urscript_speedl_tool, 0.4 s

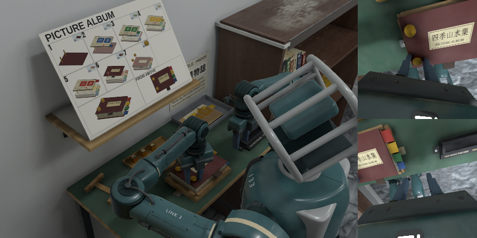R 217 859 990, 1 100 0, 68 -1 74, 46. L 49 897 854, 0 100 -1, 92 1 39, 32. Base. Camera 970, 0 61 79, 100 0 0

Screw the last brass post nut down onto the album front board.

speedl(in_tool([0.000, 0.000, 0.000, 0.00, 0.00, 0.00]), a=5) # right
rq_move(148) # right
speedl(in_tool([0.000, 0.001, 0.001, 0.00, 0.00, -2.06]), a=5) # left
rq_move(181) # left
set_base([0.000, 0.000, 0.000])
